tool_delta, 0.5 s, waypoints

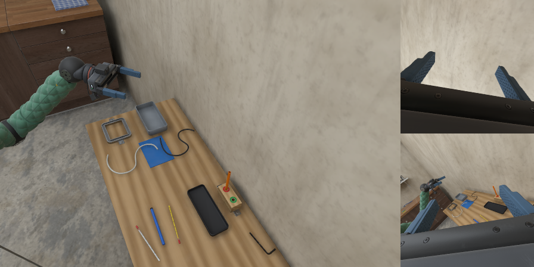R -46 501 63, 17 7 98, 94 28 -18, 110. L -215 585 748, 96 7 -26, 26 1 97, 110. Camera 956, 3 74 67, 100 -3 0

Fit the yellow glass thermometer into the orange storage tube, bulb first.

R546486497500500500500 L452499496500500500500
